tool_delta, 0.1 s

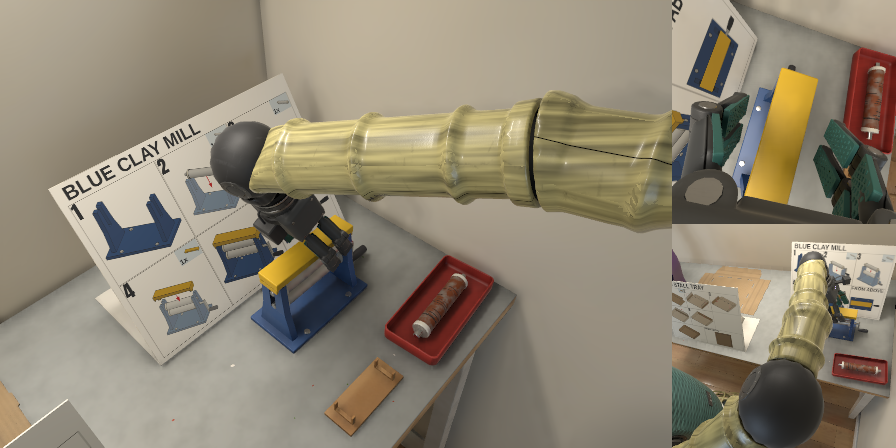R -32 573 565, 30 90 33, 75 -1 -66, 80. Base. Camera 710, 0 69 72, 100 0 0

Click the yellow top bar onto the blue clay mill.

R508503482500500500500 B500500500
